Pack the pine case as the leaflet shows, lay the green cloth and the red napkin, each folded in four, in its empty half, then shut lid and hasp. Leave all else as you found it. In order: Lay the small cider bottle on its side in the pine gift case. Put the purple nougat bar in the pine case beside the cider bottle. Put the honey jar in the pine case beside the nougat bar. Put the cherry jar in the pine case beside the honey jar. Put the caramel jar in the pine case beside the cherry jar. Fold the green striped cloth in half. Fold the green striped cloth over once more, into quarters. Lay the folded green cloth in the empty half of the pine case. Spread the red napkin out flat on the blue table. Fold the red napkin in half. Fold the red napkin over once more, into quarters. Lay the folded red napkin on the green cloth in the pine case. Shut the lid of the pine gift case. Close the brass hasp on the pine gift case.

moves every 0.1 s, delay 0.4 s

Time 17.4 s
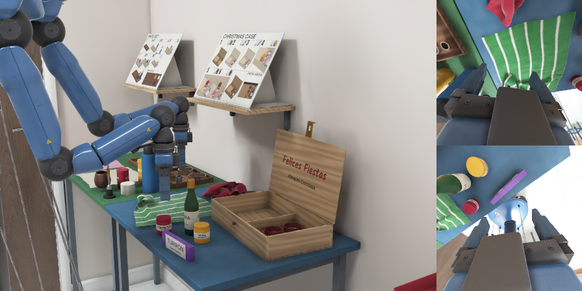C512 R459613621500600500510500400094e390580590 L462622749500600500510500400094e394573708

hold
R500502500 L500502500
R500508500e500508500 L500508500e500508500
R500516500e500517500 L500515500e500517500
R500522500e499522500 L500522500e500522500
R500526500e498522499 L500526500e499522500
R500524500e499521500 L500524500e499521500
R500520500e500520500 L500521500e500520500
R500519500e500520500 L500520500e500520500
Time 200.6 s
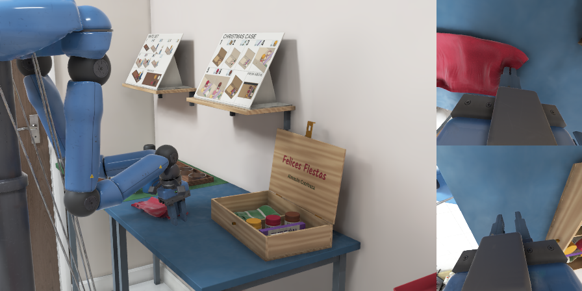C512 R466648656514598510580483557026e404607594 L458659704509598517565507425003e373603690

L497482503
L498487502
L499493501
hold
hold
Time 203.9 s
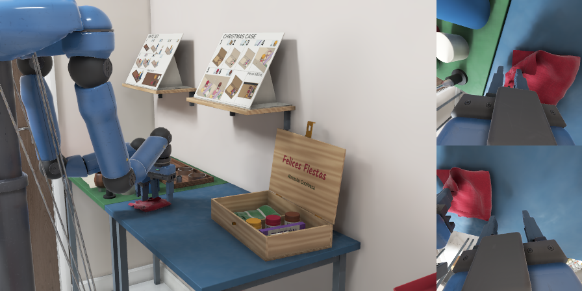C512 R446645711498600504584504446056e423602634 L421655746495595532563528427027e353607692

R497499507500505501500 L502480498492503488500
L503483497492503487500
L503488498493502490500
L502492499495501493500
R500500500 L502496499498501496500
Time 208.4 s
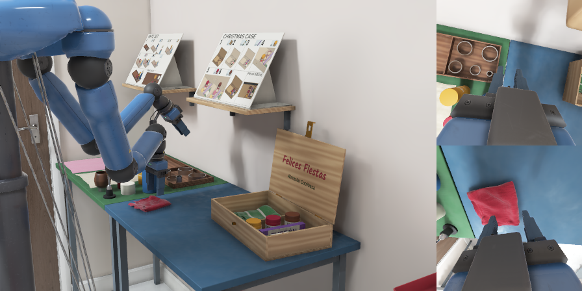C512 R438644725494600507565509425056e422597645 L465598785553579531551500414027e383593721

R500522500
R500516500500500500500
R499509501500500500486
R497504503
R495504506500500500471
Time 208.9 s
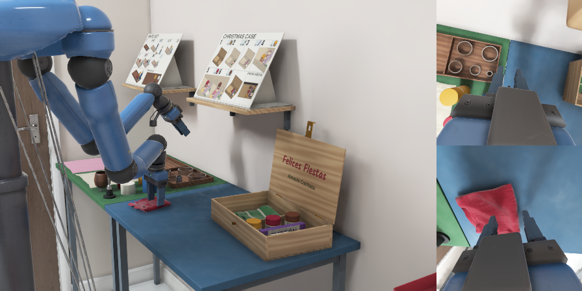C512 R438655725494600507565509424056e422598644 L465598785553579531551500414027e383593721

R493504508
R492504510501500501468
R491503510
R493503507501500501492
R496504503501500501493
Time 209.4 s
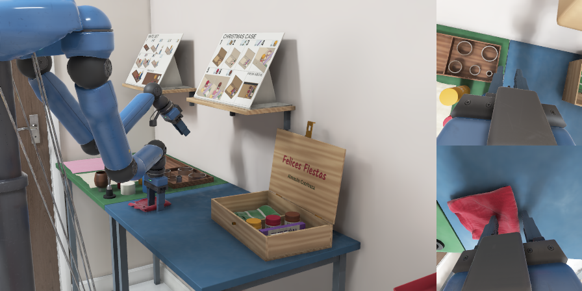C512 R437659725495600505565507424045e422597645 L465598784553579531551500414027e383593721

R498504500
hold
hold
hold
hold
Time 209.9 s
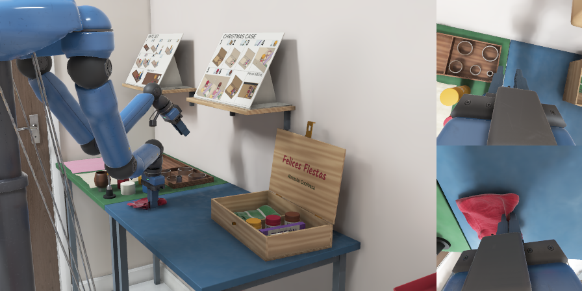C512 R434660730495600506565508424006e422596648 L464598785553579531551500414027e383593721

hold
hold
hold
hold
hold
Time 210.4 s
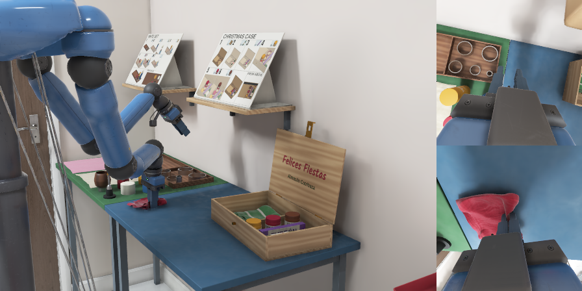C512 R434660730494600507564509424005e422596648 L465598785553579531551500414027e383593721

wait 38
R500503499
R502499496498500499500
R504493494497500498500
R506485492497500498495
R508479490497500497500
R507481490497500497500
R505486493497500498500
R503493496
hold
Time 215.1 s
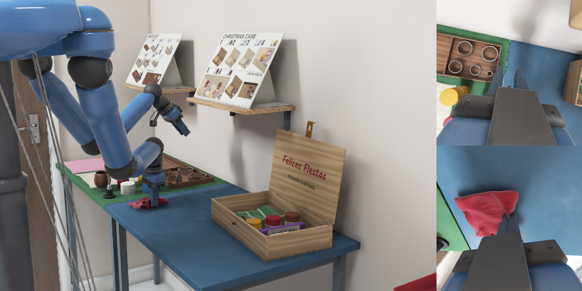C512 R436656728497600504565505424004e422596647 L465598785553579531551500414027e383593721

R500500500
hold
hold
hold
hold
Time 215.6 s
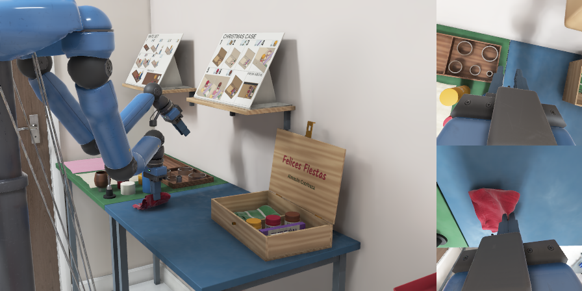C512 R438650724500600500565500424003e422597646 L465598785553579531551500414027e383593721

R504498493500498499500 L503502494500501501500
R509497484500495498500 L507505486499502502500
R515496472500491496500 L513510474498504505500
R521494462501487494500 L519513463497505507474
R525492456501486494500 L522514458497505507500
R526492455500486494500 L522515457497506508500
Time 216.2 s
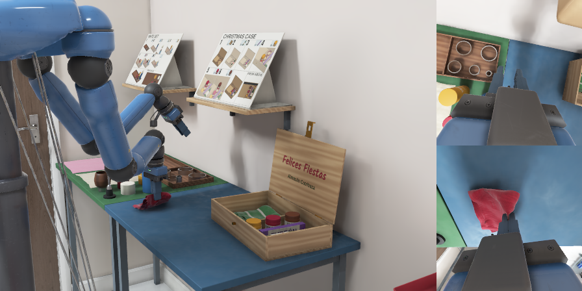C512 R440650722501600500566500425003e422597645 L466599783552580530551500414027e383593721

R525493456500485493500 L522515457497506508500
R526492457500484493500 L521515458497505507500
R528491458499482493500 L521516458497505507500
R530491460499480493500 L521515458497506507500
R532491465498478493500 L522515458497506507500
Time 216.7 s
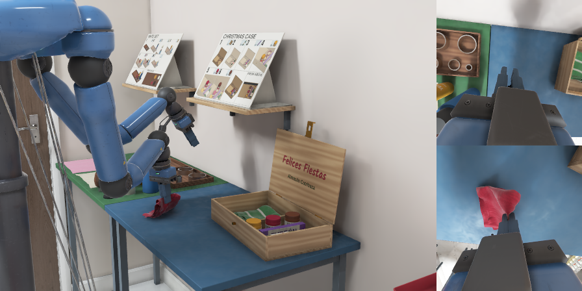C512 R452646701510599504582493444003e421604627 L477607763543588521542501409005e389592715

R533490471497477492500 L521515458497506507500
R532490479496477492500 L521514459497506507500
R531490485495476493500 L519514462497505507500
R530490487495476493500 L514510472497504505500
R531490489495477493500 L508506483498503503500
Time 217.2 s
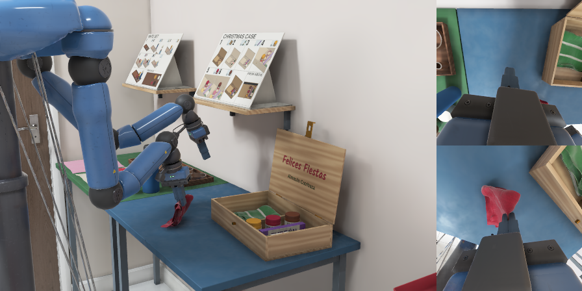C512 R469641680521597509596482478003e417607611 L489615740533594512532501405000e398588708

R535490492496478493500 L504502492
R540490497496480492500
R545492506498487493500 L500500500500500500500
R548494515500493494500
R548498519501497495500
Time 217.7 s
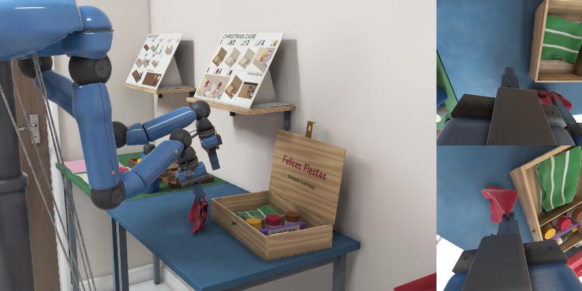C512 R486636672529595512592469522003e418607610 L497621724524597506525500403000e407582703

R545503520502499496500
R541509518502500497500
R536515516
R531518514
R527519513
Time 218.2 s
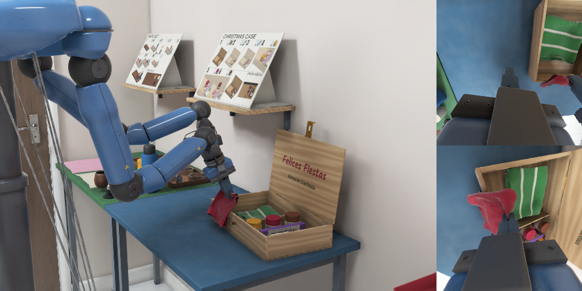C512 R512633678536592516583460538003e430605619 L497621724524597506525500403000e407582703

R523518512
R519516510
R515513507
R511510505500500499523
R505506503
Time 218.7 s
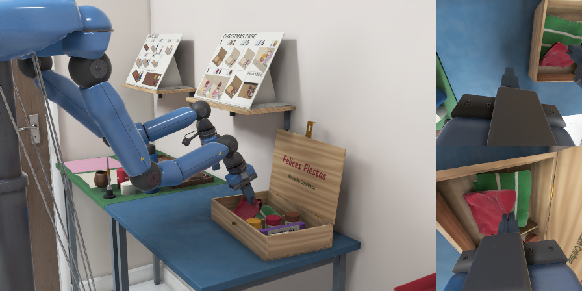C512 R530642686538591517583458538003e444599627 L497621724524597506525500403000e407582703

hold
hold
R500499500
hold
R501500501
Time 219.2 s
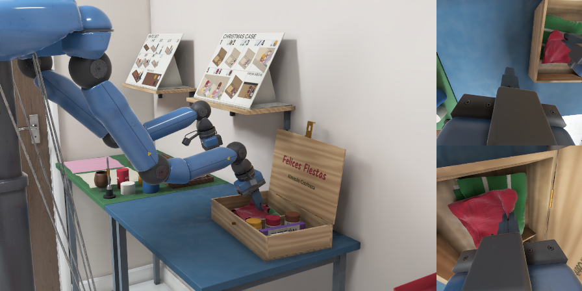C512 R536648689539591517582458538003e450595631 L497621724524597506525500403000e407582703

R506500503
R513498505
R516492506
R514484506
R507474502
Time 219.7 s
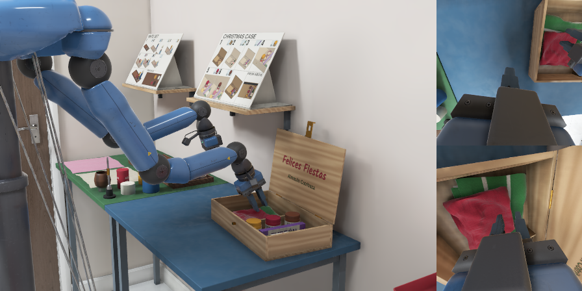C512 R537648690539591517582458538026e450595631 L497621724524597506525500403000e407582703

R501466497501500498500
R505460488504500493500
R512459480506500488520
R515457478507501487500
R516454481506500489500
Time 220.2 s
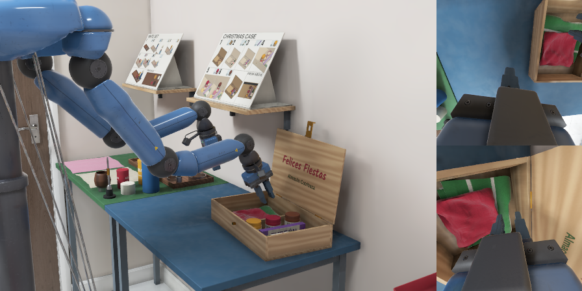C512 R543639692539590518582457538026e456591635 L497621724524597506525500403000e407582703

R515452487503500492500
R513451492501500496500
R511450495501500498500
R510449496
R510449496500500498500
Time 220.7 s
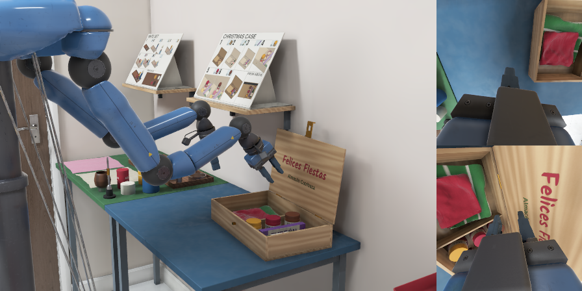C512 R550615682555579527572439532044e452595628 L497621724524597506524500403000e407582703

R511450496
R514451496500501499500
R518453497
R527463499
R534475501
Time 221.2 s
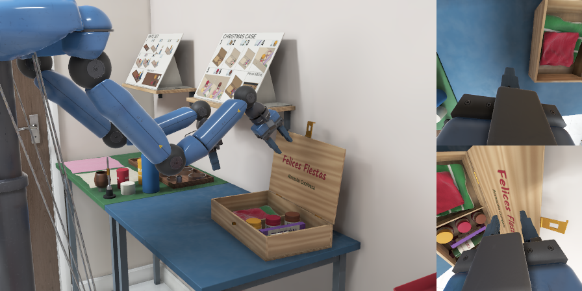C512 R556587680559576528569435532046e462588631 L497621724524597506525500403000e407582703

R530487502499499501500
R521496501
R510499501
hold
R499499500
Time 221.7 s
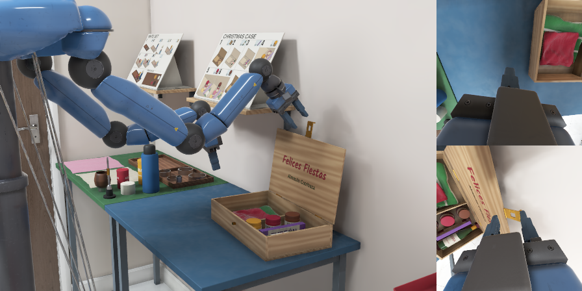C512 R570568680559576527569435531046e477573636 L497621724524597506525500403000e407582703

L499499500
R500500500
hold
hold
hold
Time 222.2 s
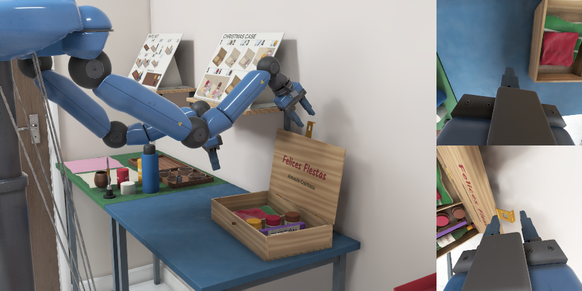C512 R574567680558577527570436532046e480568636 L497621724524597506525500403000e407582703

hold
R503507500
R506515501
R505520499
R500521497
R487514492
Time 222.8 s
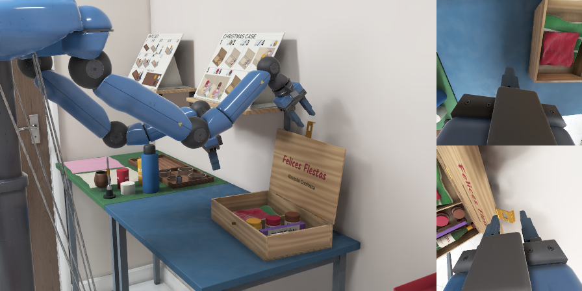C512 R574567680558577527570436532046e480568636 L497621724524597506525500403000e407582703

R472508487
R464503483
R459503482
R457506480500500500500
R456509480500500499500
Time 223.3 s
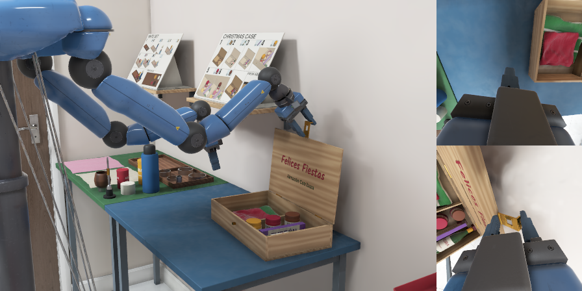C512 R573576679559576527569435532046e477573634 L497621724524597506525500403000e407582703

R455512479501500498500
R454515479501500498500
R455518480501500497500
R457521481502500497500
R460527482502500497500
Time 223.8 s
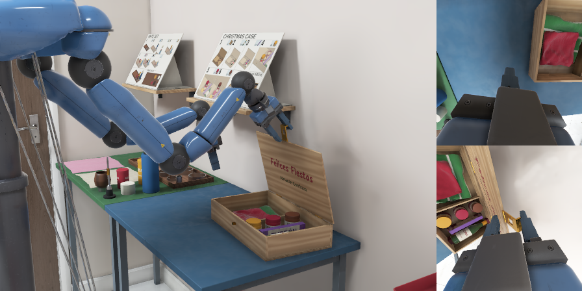C512 R551578669560575527568434532046e463588628 L497621724524597506525500403000e407582703

R464533484501500497500
R468538486501500497500
R471541487501500497500
R475543489501500498500
R479543491
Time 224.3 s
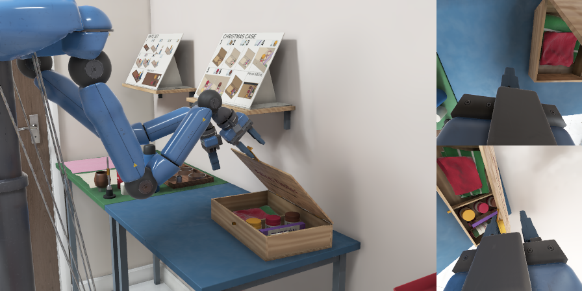C512 R528589658564571530564429529046e438603616 L497621724524597506524500403000e407582703

R483542493500500499500
R487541494
R490538495
R493534496
R495527498
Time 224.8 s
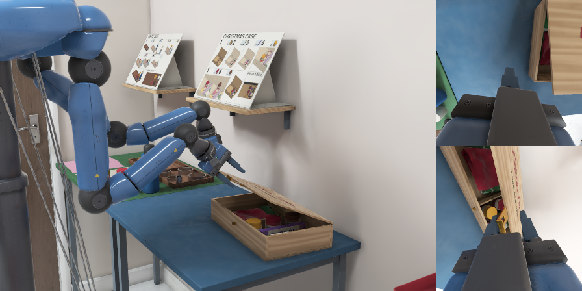C512 R513612651567567531561426528046e409608602 L497621724524597506524500403000e407582703

R497520499
R498515499
R499512499
R499508500
R499506500
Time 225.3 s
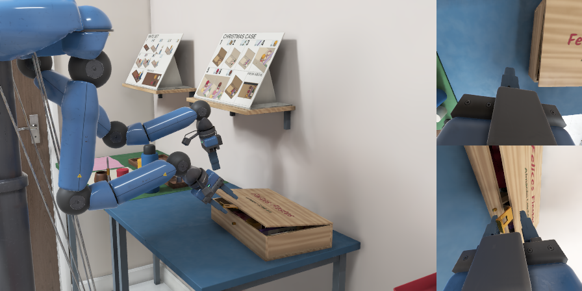C512 R508631648568567531561425528046e397606596 L497621724524597506525500403000e407582703

R500505500
R500505500
R500504500
R500504500
R500504500
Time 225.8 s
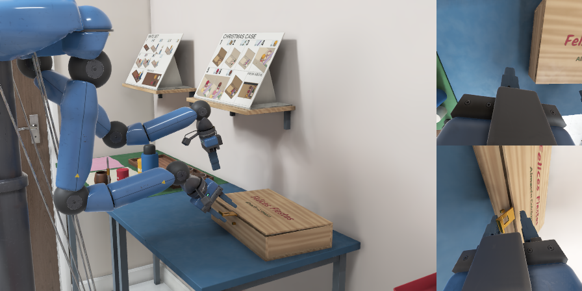C512 R507638648568567531561426528046e396606596 L497621724524597506525500403000e407582703

R499503500
hold
hold
hold
R500500500
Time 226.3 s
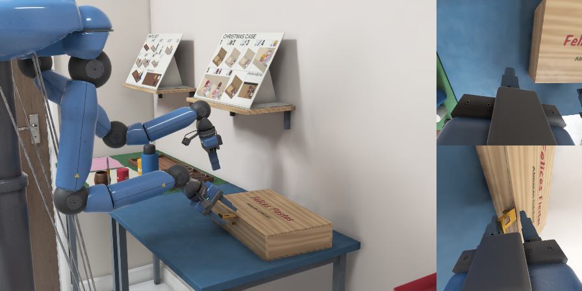C512 R507640648568567531561426528046e396606595 L497621724524597506525500403000e407582703

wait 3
R495494497 L502501494
R489489495500499501460 L505504487
R483485493499499503460 L510506476
R481482492497500506460 L514508466500499500500
R483485493495500511500 L517510460
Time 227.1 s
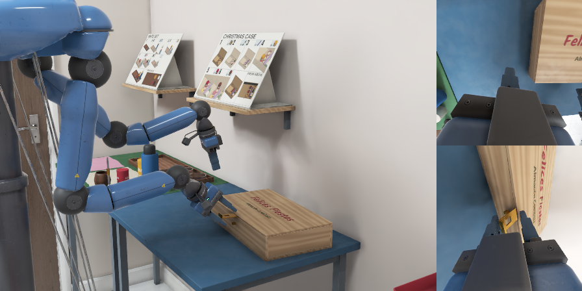C512 R507641648568567531561426528046e396606595 L497621724524597506525500403000e407582703

R489491495494499514460 L518511458
R500499500496499510471 L518512458
R508505504498500505500 L518512460
R507505504 L515515465500499500500
L511518471
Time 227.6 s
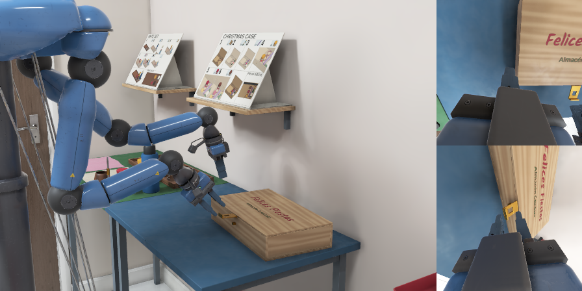C512 R498633644559576527569435532021e393605594 L504626707524597506525500403000e411580696

L506518483
R499500500 L501516495
R499507500 L500513501
R499514500 L500510502
R500518500501500499500 L500505501
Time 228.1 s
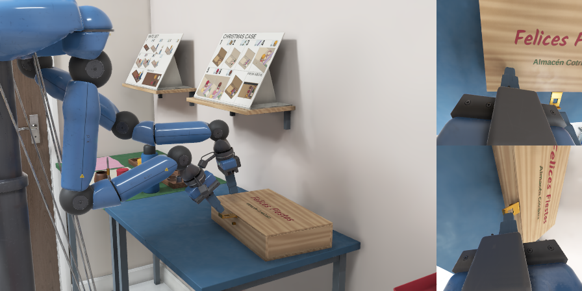C512 R500634645553581525573441534000e399606597 L513634689523597507526500404000e419571687

R501521500502500497500
R504523501503500494500
R506522503503500492500
R509519504504500490500
R511517505505500489500
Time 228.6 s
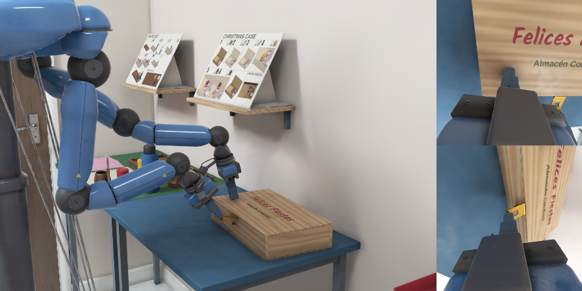C512 R500640645554580526572440534000e397606596 L513638688524597506526500403000e420569686

R511513505505500490500
R511510505504500492500
R510507505503500494500
R509505505502500496500
R508504504501500497500
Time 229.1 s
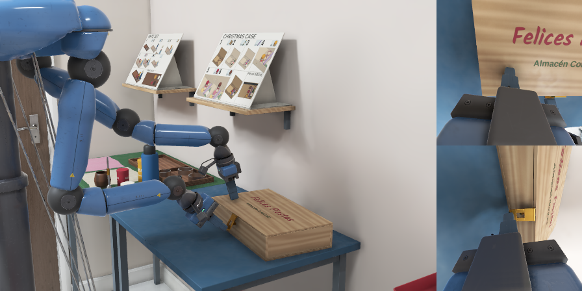C512 R504650647568567532560425528000e393605594 L513639688524597506526500403000e420569686

R507504504501500498500
hold
hold
R502502501
hold
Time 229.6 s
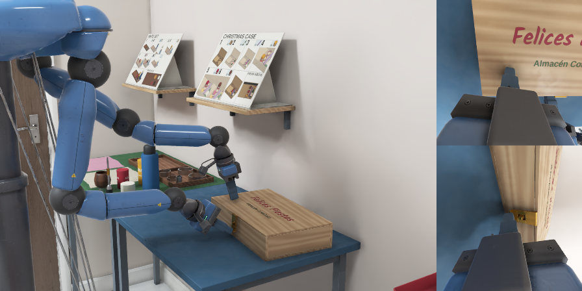C512 R508653649574557535552418525000e394605595 L513639688524597507526500403000e420569686

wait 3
R495501498499500503540 L499498500
R489499495498500506500 L499490500500500501540
R488485495496500510500 L497475499
R488470495494500513500 L493463497
R490461496493499514500 L487460495
R493460497493499514500 L484463493
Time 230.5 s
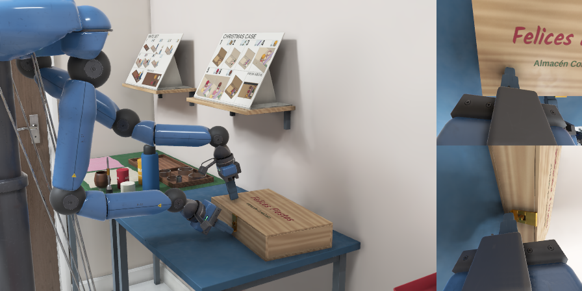C512 R508653649574558535552419525000e394605594 L513638688523597506526500404000e420569686

R497468498495500511500 L487473495
R499480499497501508500 L493483497
R500490500 L497493498
L499498499
hold
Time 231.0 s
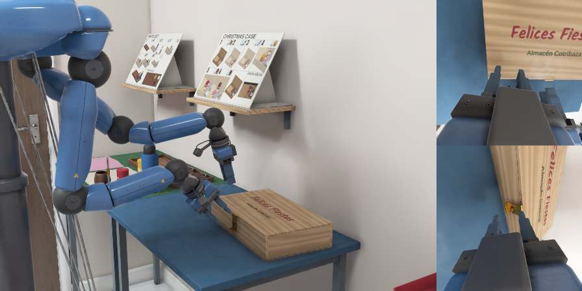C512 R502638646559576528569435533040e397606596 L508621686524597506526500403040e415575685

R499499500
hold
hold
hold
hold
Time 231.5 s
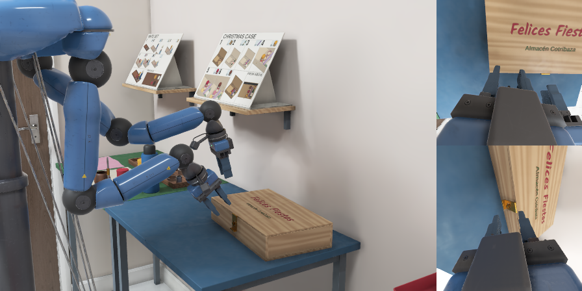C512 R502633646553581525573441534040e401607598 L506616685523597506526500403040e414576685

hold
hold
hold
hold
hold
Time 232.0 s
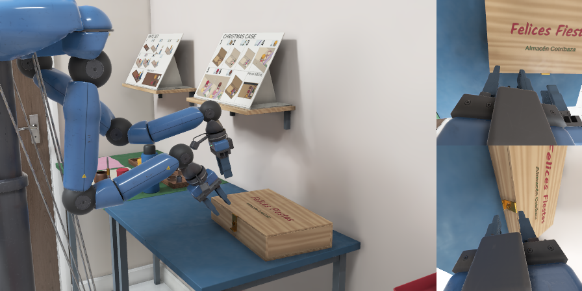C512 R502633646553581525573441534040e401607598 L506616685523597506526500403040e414576685

hold
hold
hold
hold
hold
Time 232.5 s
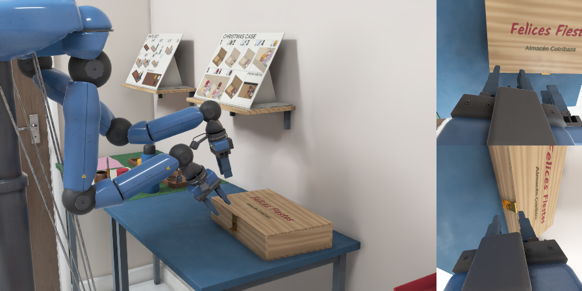C512 R502633646553581525573441534040e401607598 L506616685523597506526500403040e414576685

hold
hold
hold
hold
hold
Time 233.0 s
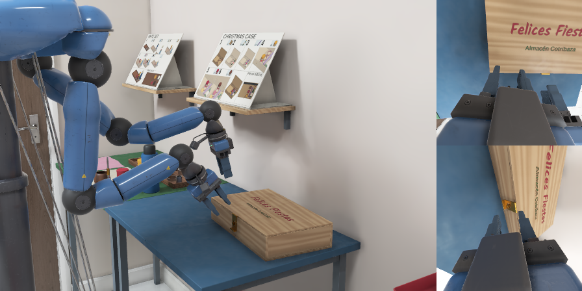C512 R502633646553581525573441534040e401607598 L506616685523597506526500403040e414576685

done
